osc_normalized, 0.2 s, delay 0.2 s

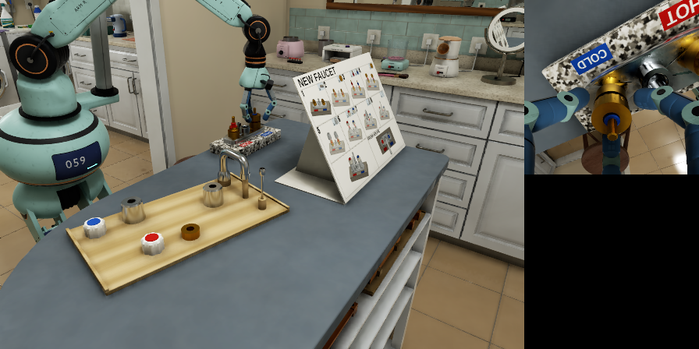R 414 394 920, -1 -2 -100, -82 -57 2, 46, tips 0 -31 147, 27 16 146, -27 15 147. Camera 1140 -494 1292, -55 70 -45, 79 62 0

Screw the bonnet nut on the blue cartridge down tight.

[0.000, 0.000, 0.000, 0.000, 0.000, 0.000, 0.53, 0.000, 0.022, -0.006, -0.021, -0.012, -0.006, 0.020, -0.009, -0.006]
